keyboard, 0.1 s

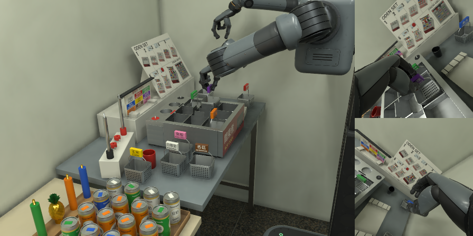R 207 327 1739, 1 100 1, -91 0 42, 27, tips 17 25 124, 25 68 124, 6 68 125, -13 40 66. L 127 523 1526, -1 100 1, 87 1 -49, 8, tips 17 -33 123, 25 -58 125, 6 -57 124, -14 -42 57. Base. Camera 741, -2 40 91, 100 5 0

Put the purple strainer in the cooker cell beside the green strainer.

L> f10 x8
